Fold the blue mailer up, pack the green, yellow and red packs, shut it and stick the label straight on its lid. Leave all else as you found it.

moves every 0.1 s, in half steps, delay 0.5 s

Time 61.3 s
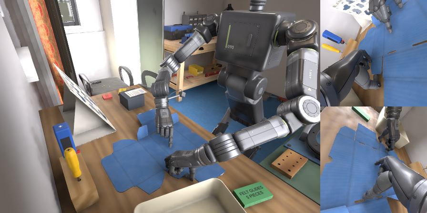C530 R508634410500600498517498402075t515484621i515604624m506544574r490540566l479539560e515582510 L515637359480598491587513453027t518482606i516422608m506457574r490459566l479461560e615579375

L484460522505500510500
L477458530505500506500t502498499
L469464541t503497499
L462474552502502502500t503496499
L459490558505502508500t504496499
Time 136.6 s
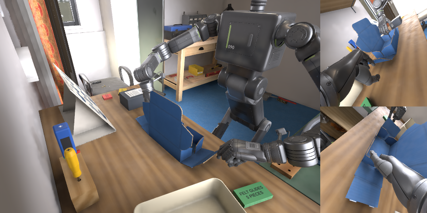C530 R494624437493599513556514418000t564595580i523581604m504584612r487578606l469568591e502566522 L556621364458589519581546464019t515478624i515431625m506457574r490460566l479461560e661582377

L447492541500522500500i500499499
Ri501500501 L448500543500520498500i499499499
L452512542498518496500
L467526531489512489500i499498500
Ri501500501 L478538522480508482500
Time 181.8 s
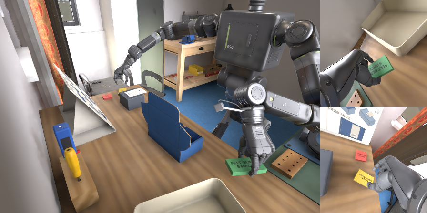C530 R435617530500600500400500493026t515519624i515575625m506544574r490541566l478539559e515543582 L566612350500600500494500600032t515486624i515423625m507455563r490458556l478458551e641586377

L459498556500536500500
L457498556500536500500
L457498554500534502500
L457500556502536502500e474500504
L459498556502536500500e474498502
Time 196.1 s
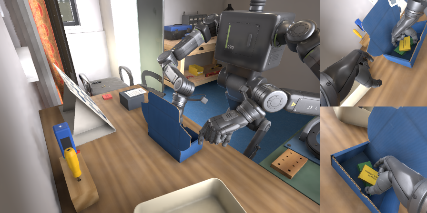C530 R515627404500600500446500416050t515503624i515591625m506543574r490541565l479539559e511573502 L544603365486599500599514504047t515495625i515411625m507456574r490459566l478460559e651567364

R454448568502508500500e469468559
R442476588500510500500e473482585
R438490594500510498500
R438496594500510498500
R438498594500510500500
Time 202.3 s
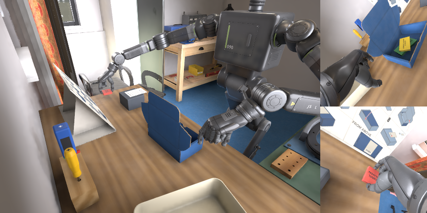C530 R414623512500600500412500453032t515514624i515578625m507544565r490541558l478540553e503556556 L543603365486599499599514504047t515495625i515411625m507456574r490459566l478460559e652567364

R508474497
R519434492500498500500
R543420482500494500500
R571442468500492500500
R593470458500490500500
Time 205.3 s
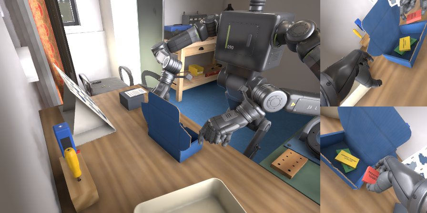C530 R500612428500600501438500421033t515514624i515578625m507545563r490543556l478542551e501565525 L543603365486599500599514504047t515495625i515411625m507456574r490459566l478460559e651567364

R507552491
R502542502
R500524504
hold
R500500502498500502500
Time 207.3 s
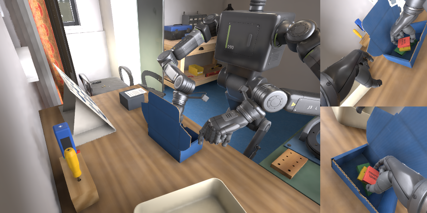C530 R515626403500600500446500416038t515510624i514582625m507545563r490543556l478542551e511573502 L543603365486599500599514504047t515495625i515411625m507456574r490459566l478460559e651567364

R502482504r500500502
R507458507r500500502
R515440515l501500501
R526434522e482476506
R524448522
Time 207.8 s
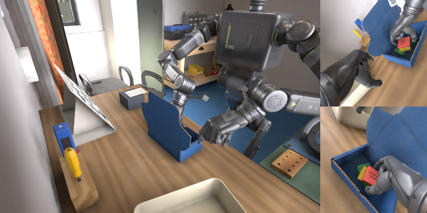C530 R515625403500600500446500416046t515505624i515588625m507544572r490540564l478540557e511573502 L544603365486599500599514504047t515495625i515411625m507456574r490459566l478460559e652567364

R513472513l500499501
hold
hold
hold
hold
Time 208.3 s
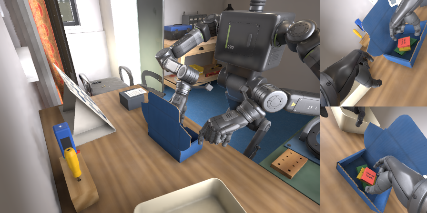C530 R518613406499600499446499416047t515505624i515588625m506544574r490540566l479540559e508570503 L544603365486599500599514504047t515495625i515411625m507456574r490459566l478460559e652567364

hold
R501498506
hold
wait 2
R506500522498508502500t501505500i500494500 L496498502500514504500t500495500i500505500
R512504539496518502500t501511500i500489500 L494498501503528506500t500490500i500511500
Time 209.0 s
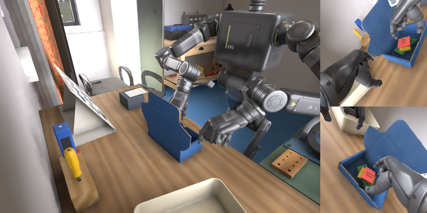C530 R519612407500600500446500416047t515505624i515588625m506544574r490540566l479539560e507568503 L543603365486599500599514504047t515495625i515411625m507456574r490459566l478460559e651567364

R512508549494522505500t500511500i500488500 L492496501503532508500t500489500i500512500
R512508545494520505500t500510500i500488500 L492496501503532508500t500490500i500512500
R512516539494518505500t500509500i500489500 L490496499503534508500t500491500i500512500
R509522529496514502500t500509500i500495500 L490496499503532508500t500491500i500505500
R504528520t500499500 L492498499503532508500t500499500
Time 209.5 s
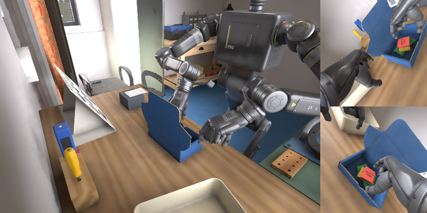C530 R519612407499600500445499416046t515505624i515588625m506544574r490540566l479539560e507569504 L543603365486599500599514503046t515495625i515411625m507456574r490459566l478460559e651567364

R501528510500502500500t501510498i502487497m500500499r500500498l500501499 L492498499503532508500t502490498i502513497m500500499r500500499l501500499
R500528504t500502500i500498500m500500501r499500500l500501500 L490498501503534508500t500498500i500503500m499500500r499500500l500501500
R500526502t500508499i500494499m500499500r500500499e504506500 L490498501503532508500t501492498i501507498
R500516502t501520494i502484494m500500497r500501498l501500498e502500498 L494496501503520506500t501480494i502517494m500500498r500500498l500500498
Rt499499501i499504501m499500500r500500501l501499500 Lt500501501i499496501m500500501r500500501l501500501
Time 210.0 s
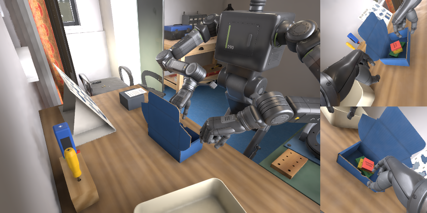C530 R522616418495600495431493428019t515522625i515569625m507544574r490540566l479539560e509575511 L541603365480598508594522472020t514478625i515430626m507456574r490459566l478460559e648567364

Rt499492502r500500501 Lm500500501
Rt499488503i498513503m500500502l500500501
Rt500496500i499504500
Ri500501500
L500498504
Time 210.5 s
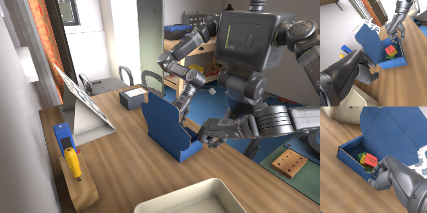C530 R522623419495600495430493429002t516534623i517557623m507543573r490540565l479540559e510577513 L538603364477596517581529449001t516466622i516443622m506456573r490460565l478461559e640570365

L499496506
hold
hold
hold
Rt500504500i500495500 L496498500500514502500
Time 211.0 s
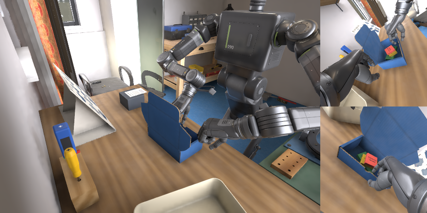C530 R523623419495600495430493429014t515526624i515567625m506544574r490540566l479539559e510577513 L538603364477596517581529449014t515473625i515433625m506456574r490460566l479461560e640570365

L492498499503528506500
Ri500495500 L490496499503532508500
Rt500503500i500495500 L490498503503530508500
Rt500503500i500495500 L487506515501520506500
Rt500503500i501494500 L483514530500508502500
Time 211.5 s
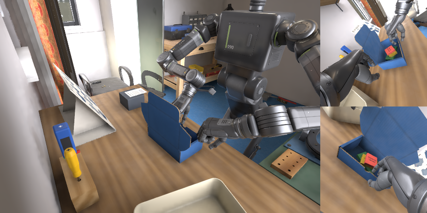C530 R523623419495600495430493429014t515527624i515567625m506544574r490540566l479539559e510577513 L538603365477596517581529449014t515473625i515433625m506456574r490460566l479461560e640570365

Rt500503500i501494500 L483516536
Rt500503501i501494500 L483512536
Rt500503500i501495499 L483504532
Rt500504500i500497499 L485500529e494500501
Rt500505500i499500500 L492500519
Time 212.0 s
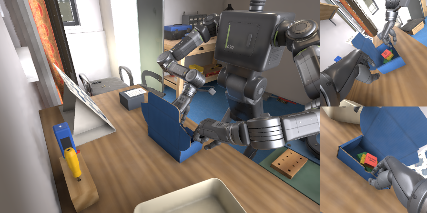C530 R522623419495600495430493429005t515532624i516560626m506544574r490540566l479539559e510577513 L535603365476594525565535432014t515473625i515433625m506456574r490460566l479461560e629571366

Rt502517494i503484494m500500499r500500499l500500499
R500498502t505532484i507468482m500500497r500500497l500500497
Rt507542473i508458469
Ri505459469m500500497r500500497l501501497 Ll500499499
Rt506542474i509459470m500500497r500500497
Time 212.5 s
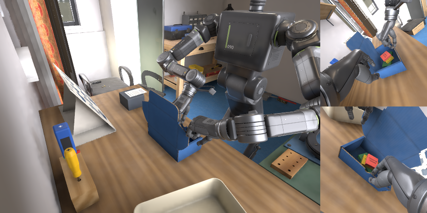C530 R523623419495600495430493429000t515535625i517552625m506544574r490540566l479539559e510577513 L530606374476594525564535432014t515473625i515433625m506456574r490460566l479461560e627573368

R500498502m500500497l501501498
R500504502m500500497r500500497l500500498
R500510502
R500514502m500500497r500501497l500500498 Ll501501501
R500518502
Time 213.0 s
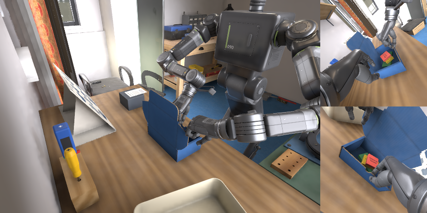C530 R523623419495600495430493429000t515539624i517550625m506544570r490540562l479540556e510577513 L530606374476594525564535432014t515474625i515433625m506456574r490460566l479461559e627573367

R500520502502500500500m500500497l500501498
Rm500501498r499501499
hold
hold
Rm500500499r500501499l500501499 L520494472500504498500
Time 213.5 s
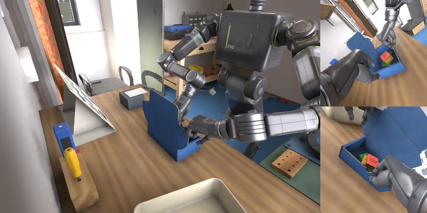C530 R523623419495600494430492429000t514539623i517551625m506544566r490541558l479540553e511578513 L530606374476594525564535432014t515474625i515433625m506456574r490460566l479461559e627573367

L537486442500508498500
L523482424500506500500
L495486422500504500500
L460492435
L436498454
L437506488
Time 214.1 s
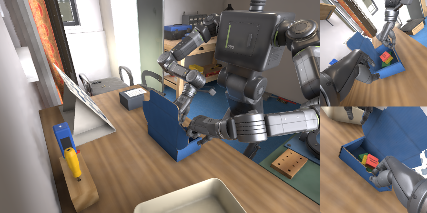C530 R522623419495600494430492429000t514540623i517551625m506545563r490542556l478542551e511578513 L532606373477594525564534431014t515474625i515433625m506456574r490460567l479461560e628572367

L451514518
L471516533
L483510534
L492504523
hold
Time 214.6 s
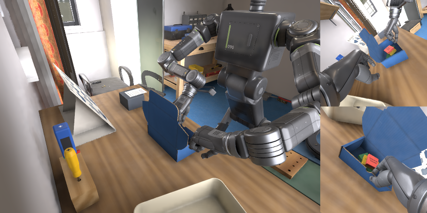C530 R522623419494600494430492429000t514540623i517551625m506545563r490542556l478542551e511578513 L529603355477594527561535429014t515474625i515433625m506456574r490460567l479461560e613565367

hold
hold
hold
hold
L500500498500502500500
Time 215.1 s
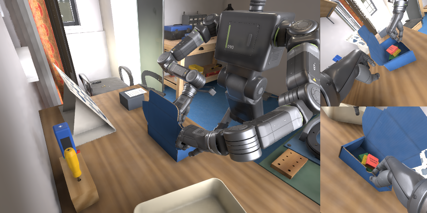C530 R522623419495600494430492429000t514540623i517551625m506545563r490542556l478542551e511578513 L521606361478594526562534429014t515474625i515433625m506456574r490460567l479461560e608566369

hold
L498500498
hold
L498498500
L502498502500498500500
L519502510502488502500
L538506523504476504500e599538487
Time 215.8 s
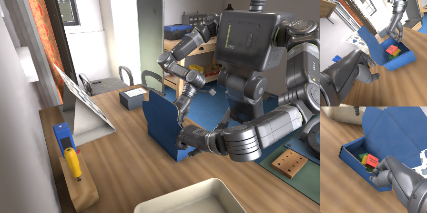C530 R522623419495600494430492429000t514540623i517551625m506545563r490542556l478542551e511578513 L521606361478594526561534429014t515474625i515433625m506456574r490460567l479461560e608566369

L543506536505470506500
L536504545505468506500
L523502550505468506500
L513502553505470506500
L503498538505480506500
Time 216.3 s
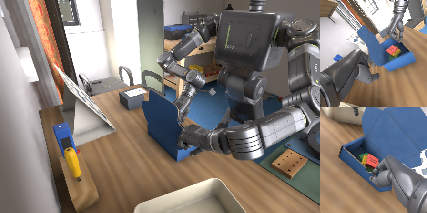C530 R522623419495600494430492429000t514539623i517551625m506545563r490542556l478542551e511578513 L523607362476594525565535433014t515474625i515433625m506456574r490460567l479461560e612568369

Li500497500
hold
hold
Li500497501
hold
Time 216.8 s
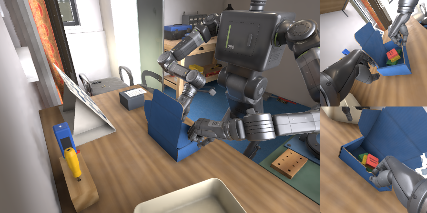C530 R523623419494600494430492429000t514540623i517551625m506545563r490542556l478542551e511578513 L530607372466592520579540453013t515474625i515435625m506456574r490460567l479461560e638576369

L491500517500490500500
L485500535500476504500
L476500546503468506500
L464498543503466506500
L453496534503466508500
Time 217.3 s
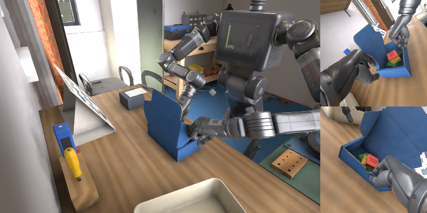C530 R522623419494600494430492429000t514540623i517551625m506545563r490542556l478542551e511578513 L530607374463591520580542456014t515474625i515433625m506456574r490460567l479461560e640576369

L446496525501466508500
L443498515501466508500
L442502503499468508500
L474504504i500497500
L521502514500502498500
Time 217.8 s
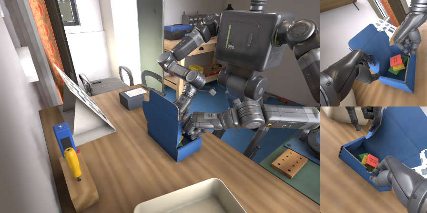C530 R523623419494600494430492429000t514540623i517551625m506545563r490542556l478542551e511578513 L525607382456589512586545477014t515474625i515433626m506456574r490460567l479461560e643578370

L556500515500516496500
L569500512500520496500i499498500
L575498503500520496500
L578494495500520496500i499500500
L555496491500514496500i500502500
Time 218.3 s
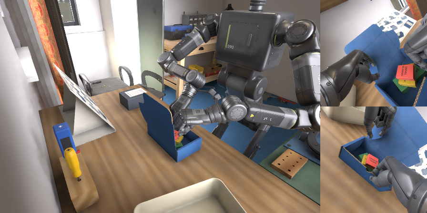C530 R522623419495600494430492429000t514540623i517551625m506545563r490542556l478542551e511578513 L515607386450586502586550497014t515474625i516433625m506456574r490460567l479461560e636589380

L524498494
L502500500
hold
hold
hold
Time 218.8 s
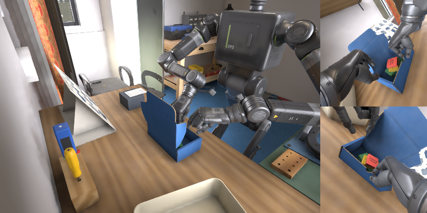C530 R523623419494600494430492429000t514540623i517551625m506545563r490542556l478542551e511578513 L534606387453588510586548482015t515474625i515431625m506456574r490460567l479461560e652577371

hold
R500508504t505530484i507468481
R500500504t501509497i502490496
R500500504t500499500i500501500
R500496504t500499500i500501500 L500500504
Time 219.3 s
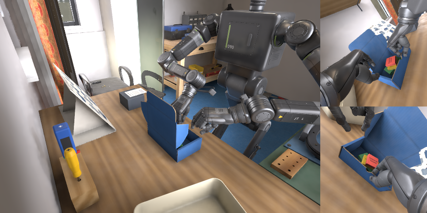C530 R522623419494600494430492429000t514540623i517551625m506545563r490542556l478542551e511578513 L536606387454588510586547481014t515474625i515432625m506456574r490460567l479461560e655574370

R500478504t500499500i499502500 L504510518499490492500
R500458504t500499499i500501499 L507520530501476484500
R500446504t500495499i499507499m500500502r500499502l500499501 L503518534502470482500
R497448506500498500500t501489500i499514499m500499505r500499504l500499503e484476495 L497512532502468482500
R479464516496486500500t501491501i499512500m500499504l501497504e474472528 L489508533500468482500e460554542
R458482526494474501500i499507501m500499507r500499506l501498505 L487508535500468480500
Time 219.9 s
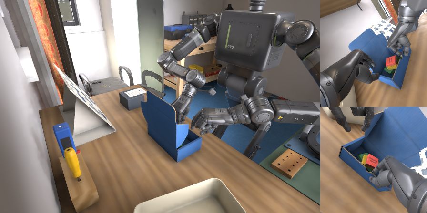C530 R523623419495600495430493429000t514537624i517554626m506545563r490542556l478542551e511578513 L535606387454588511586547481014t515474625i515432625m506456574r490460567l479461560e655574370

R447492533492466501500t500498501m500500504r500499505l500500502 L485506537502468480500
R445494535492464501500m500501504r500499505l500500502 L483506538502468480500
R447494535492464501500i500499500m500500502r500500502l500500502 L483506536500470480500
R447492535492466501500m500500502r500500502 L485506535500470482500
R447492533490466501500m500500502r500500501l501500502 L487508531501472484500
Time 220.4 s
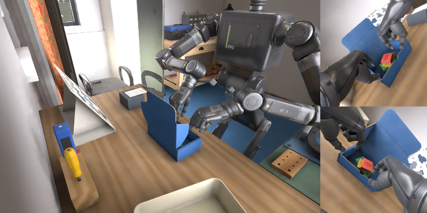C530 R521612420495600494433492426012t515528624i515566625m506544567r490541559l478540553e507573514 L536611394467594503594533505014t515474625i515432625m506456574r490460567l479461560e650588380

R449492533490466499500 L488512527503476484500
R449492533492466499500 L492520519501484488500
R449492533492466501500l500500501 L495530512499490494500
R450492529492466501500e488446525 L501536506
R452492524492468501500e491458515 L502534502
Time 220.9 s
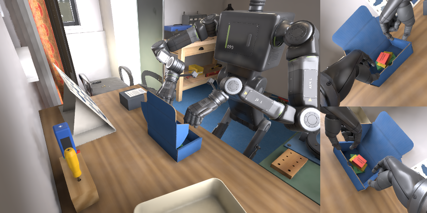C530 R508611428497599487456487411015t515526624i515568626m507543572r490540565l478539557e501564535 L533613402483598498594517529014t515474625i515432625m506456574r490460567l479461560e633598391

R469492513494480501500e497480508 L502522498500500500500
R488494505e498492500
hold
hold
hold
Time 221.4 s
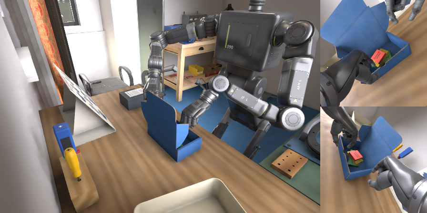C530 R493609437502598479489479403015t515526625i515568626m507544574r490540566l479539559e498551547 L530620408494600497589507545014t515474625i515432625m506456574r490460567l479461560e626601399

hold
R504500498 L504498500
R506500497 L506496499
R506498497
hold
hold
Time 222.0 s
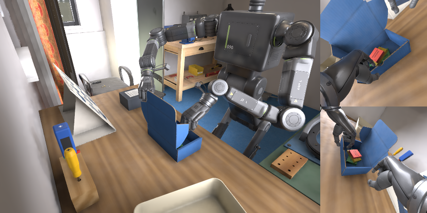C530 R489608439504597476498476403015t515526625i515568626m507544574r490540566l479539560e498548548 L530623408494600497589507545014t515474625i515432625m506456574r490460567l479461560e627602399

R502498500
R492498503500494502500 Lt500494500i500505500
R472494504496482502500e506522497
R454490506494472501500e507536489 Lt500494500i500506500
R448488501492466501500 Lt500494500i501506500
R447486493492464501500 Lt500494500i501506500
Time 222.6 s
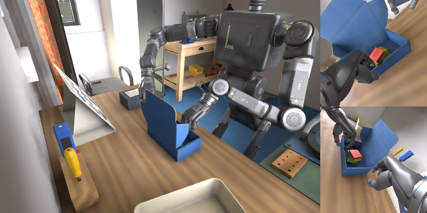C530 R489608438504597476497476403015t515526625i515568626m507544574r490540566l479539560e498548547 L531622408494600497589507545014t515474625i515432625m506456574r490460567l479461560e628602399

R448484485490464501500 Lt500494500i501506500
R448484479492464503500 Lt499494500i500506500
R450486474492466503500 Lt499499500i500506500
R459486471494472503500 Lt501491497i501507497r500500499
R488500473496484500500 L502500500t503474488i505523488m500500498r500500497l500499498
